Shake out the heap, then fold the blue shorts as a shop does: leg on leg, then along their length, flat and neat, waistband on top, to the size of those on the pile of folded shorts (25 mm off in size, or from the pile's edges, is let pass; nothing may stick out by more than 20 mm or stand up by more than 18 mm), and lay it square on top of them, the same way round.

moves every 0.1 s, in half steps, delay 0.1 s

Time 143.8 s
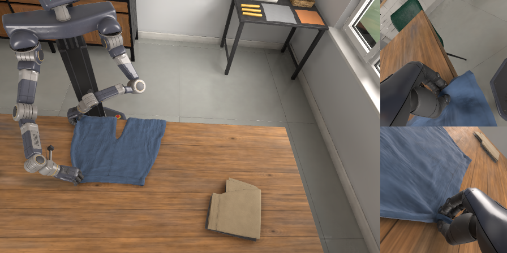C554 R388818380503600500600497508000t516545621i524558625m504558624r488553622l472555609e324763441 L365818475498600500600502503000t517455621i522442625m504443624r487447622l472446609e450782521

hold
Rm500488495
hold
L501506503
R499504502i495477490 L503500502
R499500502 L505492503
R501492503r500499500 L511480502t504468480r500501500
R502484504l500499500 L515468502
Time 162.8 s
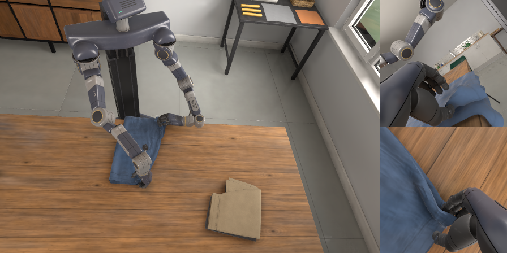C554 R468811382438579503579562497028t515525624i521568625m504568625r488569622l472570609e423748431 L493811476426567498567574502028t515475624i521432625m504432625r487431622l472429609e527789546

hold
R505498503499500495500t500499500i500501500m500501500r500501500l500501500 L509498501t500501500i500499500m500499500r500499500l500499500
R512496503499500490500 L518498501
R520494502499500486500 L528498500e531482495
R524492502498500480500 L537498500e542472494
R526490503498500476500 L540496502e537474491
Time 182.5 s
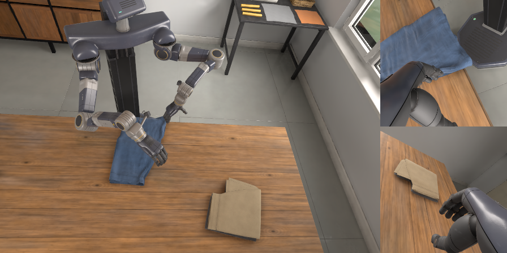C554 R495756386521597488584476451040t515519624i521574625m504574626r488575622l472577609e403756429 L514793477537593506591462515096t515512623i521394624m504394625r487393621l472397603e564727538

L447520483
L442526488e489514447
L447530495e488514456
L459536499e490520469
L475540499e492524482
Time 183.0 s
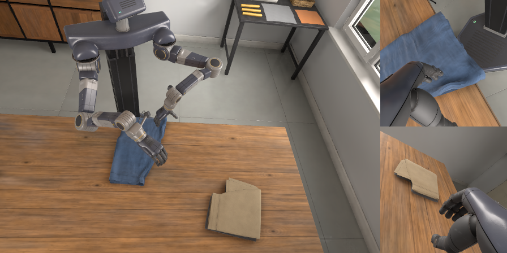C554 R495756386521597488584476451040t515519624i521574625m504574626r488575622l472577609e403756429 L500800473537593505592462511096t515512623i521394624m504394625r487393621l472397603e561731523

L488540500e493524489
L496534502e497520498
L499526502e497516501
L500514500e501508503
hold
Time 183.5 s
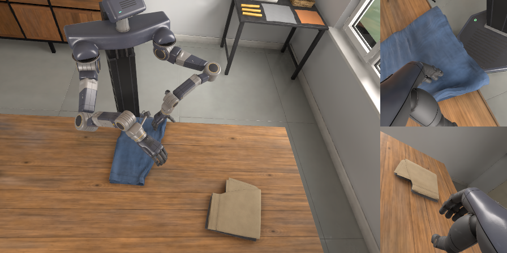C554 R495756386521597488584476451040t515519624i521574625m504574626r488575622l472577609e403756429 L498809473537593505592462511096t515512623i521394624m504394625r487393621l472397603e559737520

hold
hold
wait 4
L503500502
L508502502
L514502504
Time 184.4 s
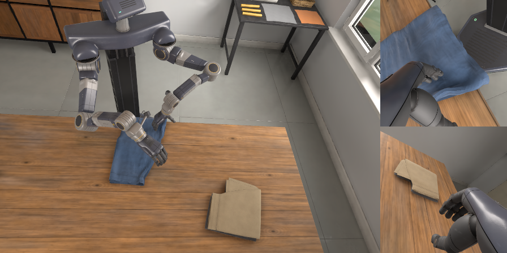C554 R495756386521597488584476451040t515519624i521574625m504574626r488575622l472577609e403756429 L498809473537593505592462511096t515512623i521394624m504394625r487393621l472397603e560737521

L519502504
L523502504500502500500
L526504503
L526504503
L526502503498500499500
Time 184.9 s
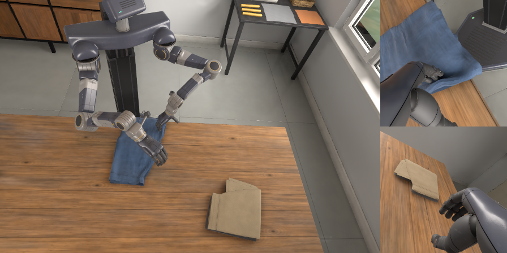C554 R495756386521597488584476451040t515519624i521574625m504574626r488575622l472577609e403756429 L505811474537593505592463511096t515512623i521394624m504394625r487393621l472397603e561737525

L524500502
L526500503
L526502503e504494514
L526502503e504492514
L526502503
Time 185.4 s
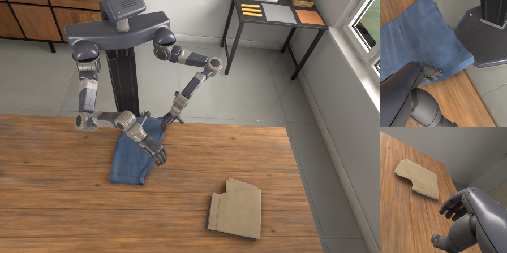C554 R495756386521597488584476451040t515519624i521574625m504574626r488575622l472577609e403757429 L512811474537593504592462511096t515512623i521394624m504394625r487393621l472397603e562736531

L526502503
L524500502
L526498503
L528496504
L526494503
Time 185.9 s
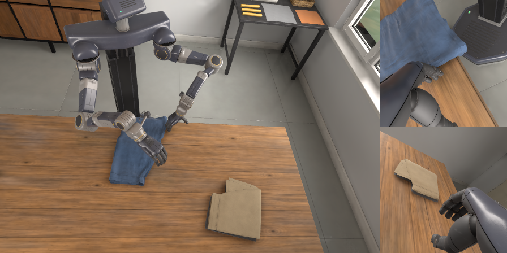C554 R495756386521597488584476451040t515519624i521574625m504574626r488575622l472577609e403756429 L519812475537593504592462511096t515512623i521394624m504394625r487393621l472397603e563736535

L521492500
L514488499
L511484497
L511480497
L508476498
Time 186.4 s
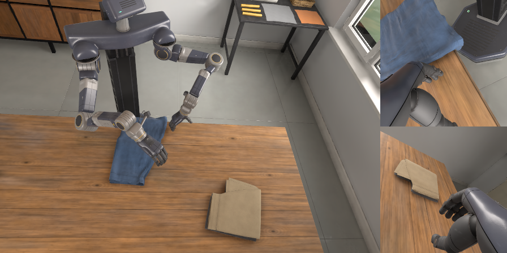C554 R495756386521597488584476451040t515519624i521574625m504574626r488575622l472577609e403756429 L525809474537593504592462511096t515512623i521394624m504394625r487393621l472397603e563734538

L505472499e502480497
L504470498
L501472498
L498476499
L498482499
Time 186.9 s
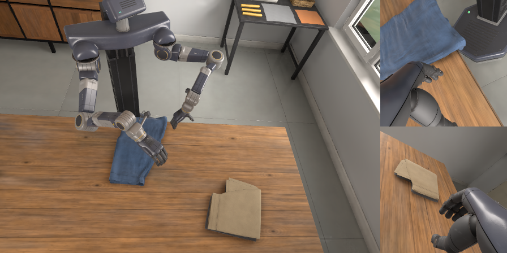C554 R495756386521597488584476451040t515519624i521574625m504574626r488575622l472577609e403756429 L526801473537593504592462511096t515512623i521394624m504394625r487393621l472397603e564730539

hold
L499498502
hold
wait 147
B501501495
B502504482
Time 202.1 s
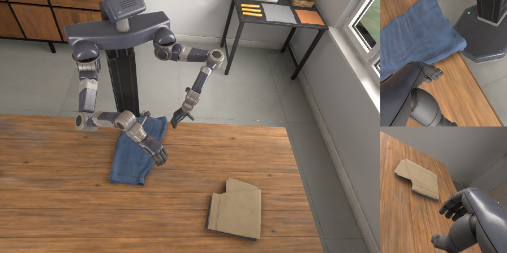C554 R495756386521597488584476451040t515519624i521574625m504574626r488575622l472577609e403756429 L526800473537593504592462511096t515512623i521394624m504394625r487393621l472397603e564729539

B504507466
B506510452
B508512441
B509513434
B510514431
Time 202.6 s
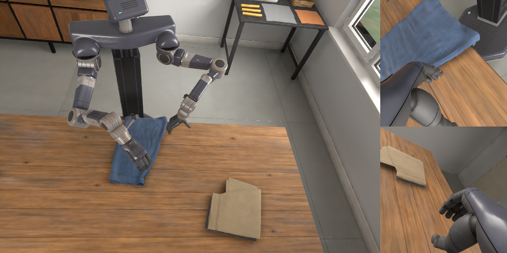C554 R475756377518597485575476438040t515519624i521574625m504574626r488575622l472577609e393756434 L520800458538593498593462495096t515512623i521394624m504394625r487393621l472397603e568729519

B509514432
B508513437
B507511447
B506508459
L499498502 B504505474
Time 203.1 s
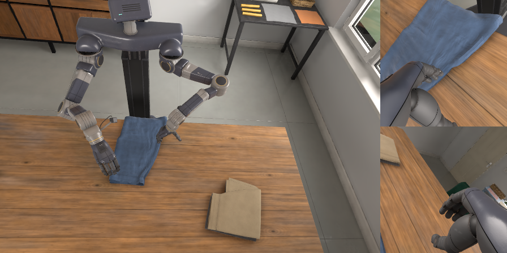C554 R444756370515597481558476422040t515519624i521574625m504574626r488575622l472577609e377756445 L507800438536593489589462474096t515512623i521394624m504394625r487393621l472397603e568729486

B501502489
hold
hold
hold
hold
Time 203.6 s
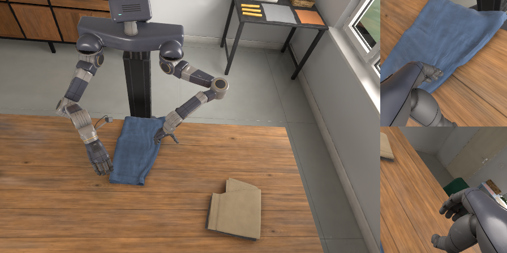C554 R440756370514597480556476421040t515519624i521574625m504574626r488575622l472577609e375757448 L505800436536593488588462471096t515512623i521394624m504394625r487393621l472397603e567729479

hold
hold
hold
hold
hold
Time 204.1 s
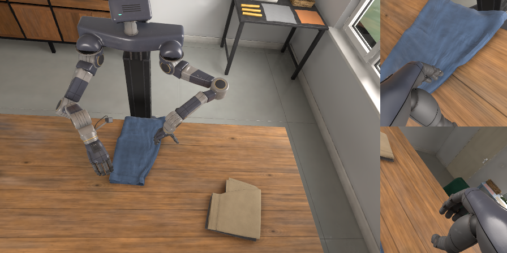C554 R440756370514597480556476421040t515519624i521574625m504574626r488575622l472577609e375756448 L505800436536593488588462471096t515512623i521394624m504394625r487393621l472397603e567729479

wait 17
R498502503t500499500i500501500m500501500r500501500l501501500 L498496496499496502500t500486502i500511501m500507500r500508500l500506503
R498504503500502500500 L495492493501490503500t500482502i500515501m500512500r500512500l500510505
R496508502503502499500 L495490488501484503500t500483501i500514501m500512500r500512500l500510505
R497510505503502499500 L493488484500480504500t499488500i500512500m500512500r500512500l500512503
R496512507503504499500 L489486480500476507500t499488500i500512500m500512500r500512500l500511502
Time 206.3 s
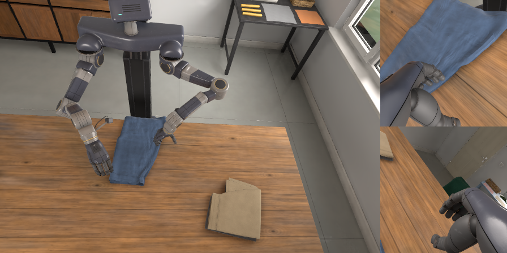C554 R440757370514597481555476420041t515519624i521575625m504575626r488575622l473578609e375757448 L504799434535593490590464477075t516496625i521408625m504404625r487404621l472406608e566729479

R494514506504504500500 L488486477500474507500t500492500i500511500m500512500r500512500l500513501
R494516506504504500500 L488486477500474507500t500494500i500510500m500512500r500512500l500504500
R496516507503504499500 L489488475500472507500t500497500i500505500m500505500r500505500l500503500e497498494
R496516507503504499500 L487490474500472507500t500497500i500504500m500505500r500505500l500502500
R496518507503504499500 L487490474500474507500t500497500i500501500m500504500r500503500
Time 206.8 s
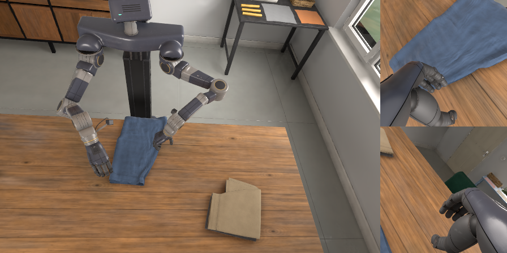C554 R439761371514598484552479417042t515519624i521575625m504575626r487575622l473578609e374759450 L501795428530595499595470500047t515485624i521423626m504421625r487421622l472420610e566730478

R496518507504504500500 L484490475499474509500t500497500i500503500m500502500
R496518507503504502500 L485492473500472507500t501488498i500507499m500504499
R496520507502504501500 L485492473500472507500t500499500i501500500m500501500r500501500
R496520507503504499500 L484492472500474507500i500498500e494500490
R496518507503504499500 L484494472500474507500e490500485
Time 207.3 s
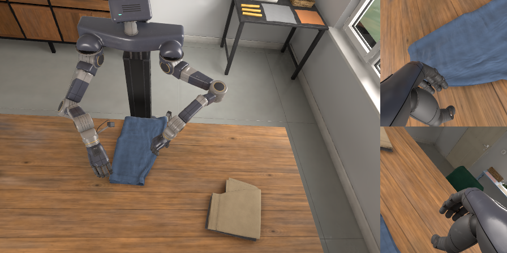C554 R438767373513598486549482415042t515519624i521575625m504575626r487575622l473578609e374762452 L497793420522597507594477525034t515476624i521429625m504425625r487424622l472422610e564731476

R498518508504504500500 L484496472500474507500t500503500e490500485
R498520508504504500500 L484496472500472507500
R498522508503504499500 L484496472500472507500
R496520507503504499500 L483496469498474508500
R496522507504504500500 L482498471499474506500
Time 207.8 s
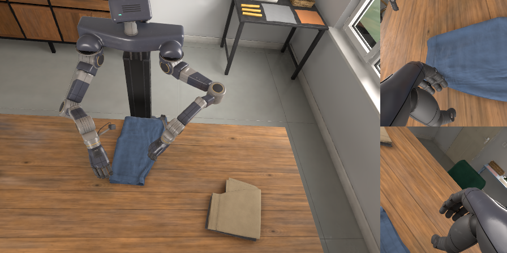C554 R437773374513599489545484412042t515519624i521575625m504575626r487575622l473578609e374766454 L492792412512598513586483548041t515482624i521425625m504425625r487424622l472422610e562731473

R496522507504506500500 L480498470499472506500
R498522508504506498500 L480500467496472507500e487500483
R498520508504506498500 L476500465496474507500e484496479
R497520510504506500500 L474500462494474506500
R498522511504506500500 L473502459494472506500
